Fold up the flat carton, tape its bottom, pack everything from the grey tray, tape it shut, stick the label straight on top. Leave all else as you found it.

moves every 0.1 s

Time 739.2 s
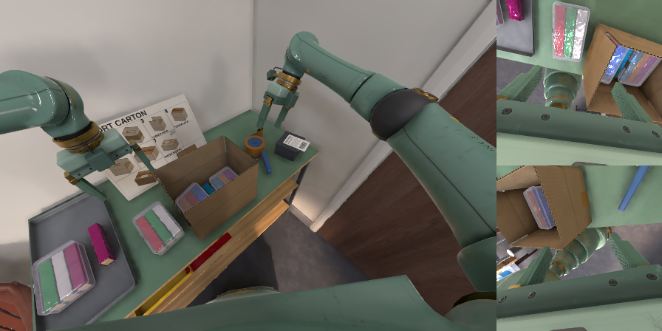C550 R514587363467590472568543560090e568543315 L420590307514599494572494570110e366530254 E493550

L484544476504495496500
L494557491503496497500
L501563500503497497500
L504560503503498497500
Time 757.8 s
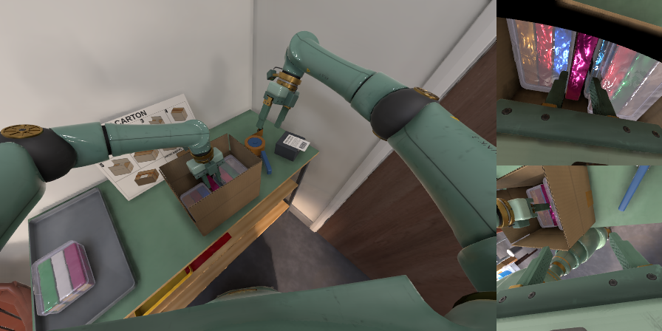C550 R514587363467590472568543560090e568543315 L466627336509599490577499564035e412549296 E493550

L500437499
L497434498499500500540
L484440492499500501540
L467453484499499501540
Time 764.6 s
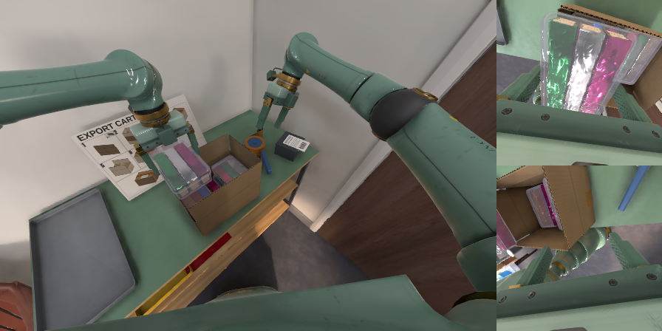C550 R514587363467590472568543560090e568543315 L452588326508599489576501565107e390528284 E493550

L528500511
hold
L500499500
L499499499501500500500
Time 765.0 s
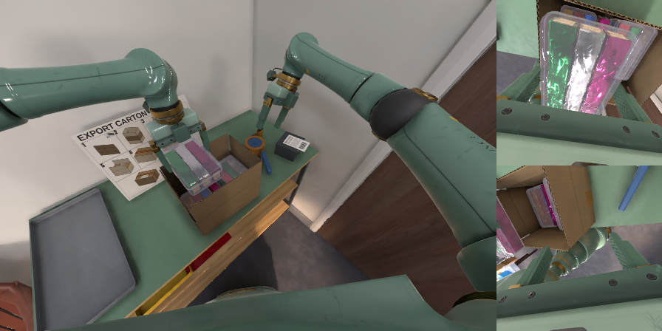C550 R514587363467590472568543560090e568543315 L457588328509599489577500564107e396528289 E493550

hold
L500499500
L499502499499500501500
L499518499495500505500
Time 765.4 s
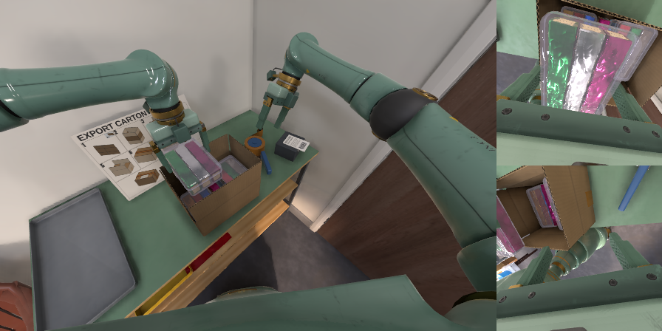C550 R514587363467590472568543560090e568543315 L457590328508599488577501564107e396528289 E493550

L499536499491500510500
L499548499489501513500
L497550497490501512500
L494546495494500508500
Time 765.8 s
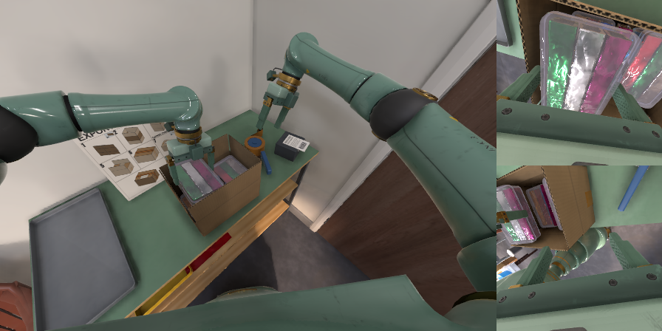C550 R514587363467590472568543559090e568543315 L455610327491596474575524561107e407536295 E493550

L493540494498500504500
L495533495
L498529497
L500528499
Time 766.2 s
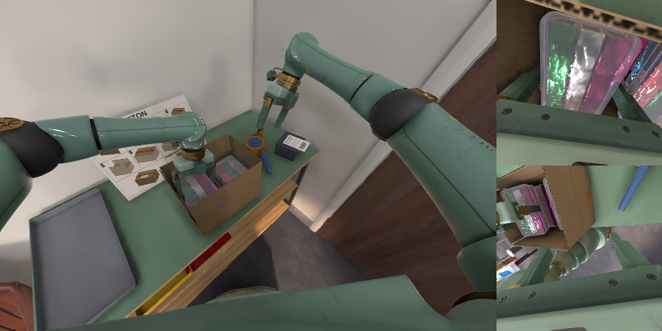C550 R514587363467590472568543560090e568543315 L454624326489596473575526561107e409545296 E493550

L500526500
L502519501503500496500
L503510502506500492500
L503505502508500491500
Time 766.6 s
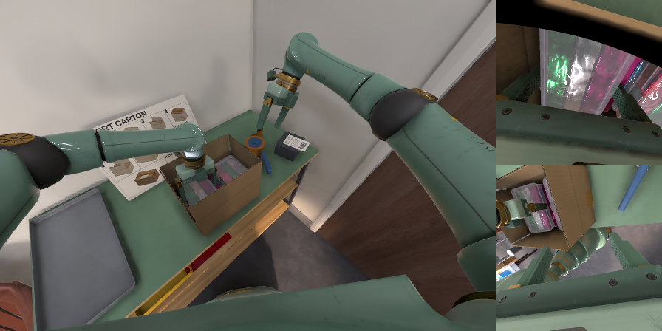C550 R514587363467590472568543560090e568543315 L455632327496598478576517562107e408551294 E493550

L502504502508500491500
L502505501508500491500
L501506500507500491500e481513488
L501503499504500494500
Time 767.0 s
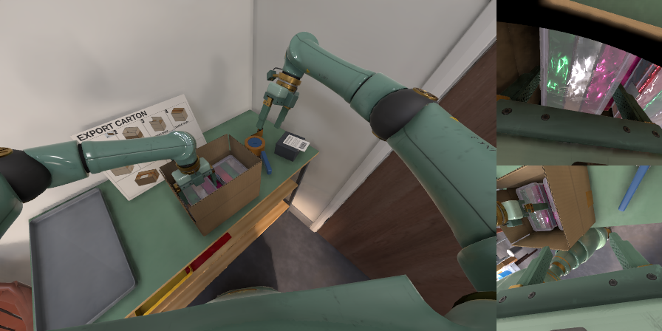C550 R514587363467590472568543559090e568543315 L455633328508599489577500564107e400554290 E493550

hold
L501500500
hold
L500499499
hold
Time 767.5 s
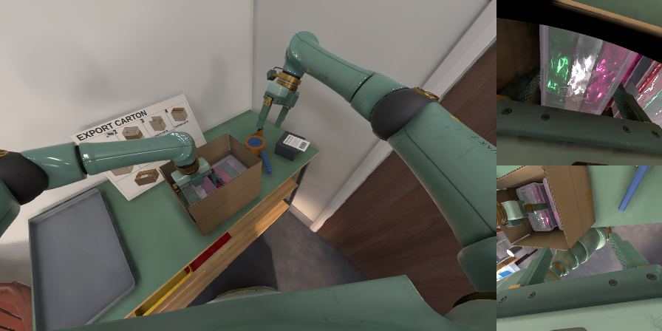C550 R514587363467590472568543560090e568543315 L455633327509599489577500564107e399555289 E493550

hold
hold
L500500500500500500514
hold
L500499500
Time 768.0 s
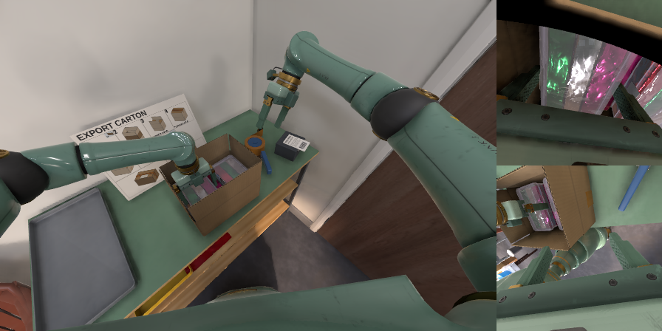C550 R514587363467590472568543560090e568543315 L455633327508599489577501564110e399555289 E493550

L500489499
L500476499
L501462500
L501451500500500499500
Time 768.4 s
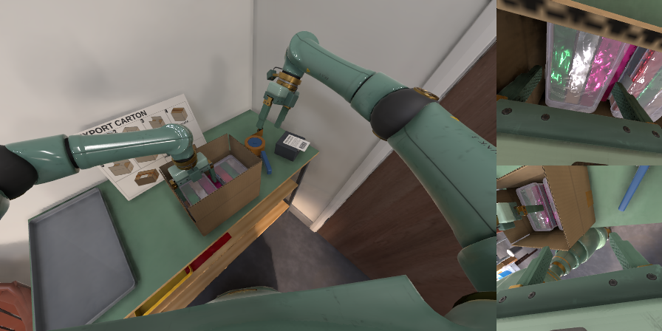C550 R514587363467590472568543560090e568543315 L456624327509599489577500564110e397550289 E493550

L500443499501501499500
L498438497502503500460
L494446493506512500500
L490460489511522499500
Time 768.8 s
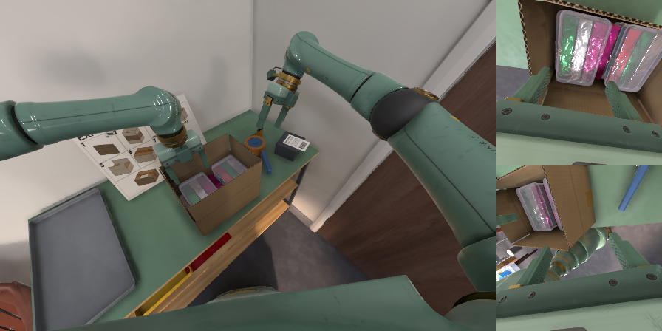C550 R514587363467590472568543560090e568543315 L454601326509599494582497558072e392536287 E493550

L487473486514528499500
L486481485516529499500
L487487485516529499500
L487490484516530499500
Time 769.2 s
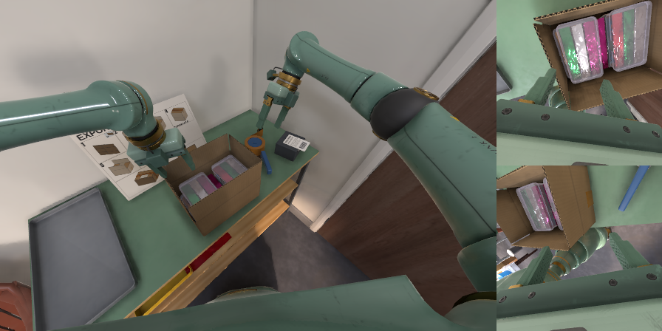C550 R514587363467590472568543560090e568543315 L449592321512599512597486518070e380536277 E493550

L485494484516530499500
L484497485516529499500
L483500485516529499500
L483502485516529499500
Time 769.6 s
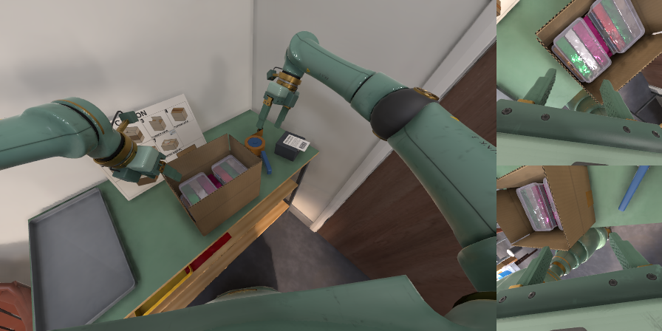C550 R514587363467590472568543560090e568543315 L443591314523593528595485472070e369541261 E493550

L483503485516530499500
L483503484516530499500
L484503485515528499500
L486503486514525499500
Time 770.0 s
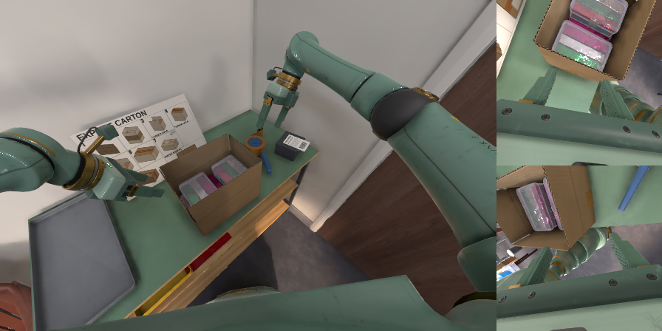C550 R514587363467590472568543560090e568543315 L436592308538585536575494434070e362543240 E493550

L491501491510516500500
L496500496504507500500
hold
L500500501500500500500
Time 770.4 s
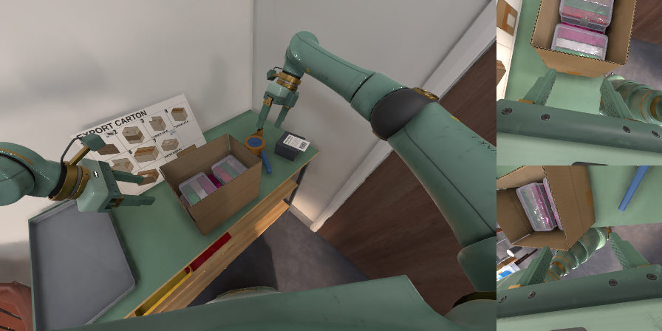C550 R514587363467590472568543560090e568543315 L433592306544582537564500423070e360542232 E493550

hold
hold
R485498491500501500520 L502509499
R469499482 L503518501
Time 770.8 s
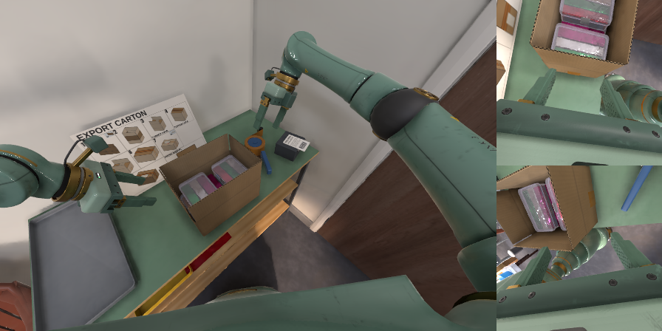C550 R510586360467590472568543559108e568543315 L434595306544582537564500423070e360543233 E493550

R460510476500501500500 L503526502
R462522477500501500500 L502529502
R473535483 L503529502
R485539490500501500500 L505524503
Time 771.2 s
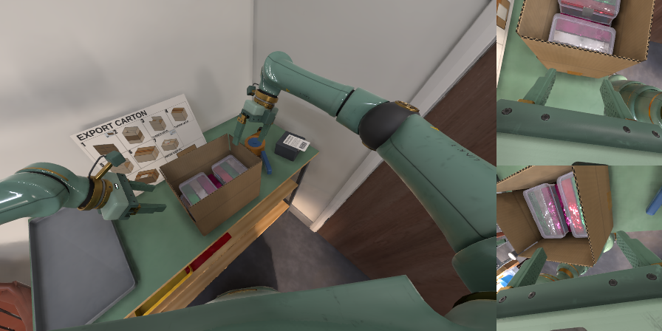C550 R497597352467590473569543558110e566549315 L435607307544582537564500423070e361547236 E493550

R486527488 L511515508
R480510483 L518506514500499500500
R477501480 L521503517
R477503481 L521505518
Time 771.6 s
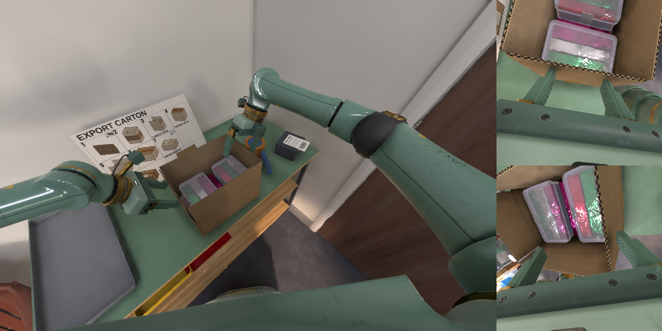C550 R488602345467590473570543558110e564554314 L442610313544582537565500424070e364552245 E493550

R477507481 L521509517
R477511481 L520514516e512511526
R478514481 L518519514
R479516483 L515520512
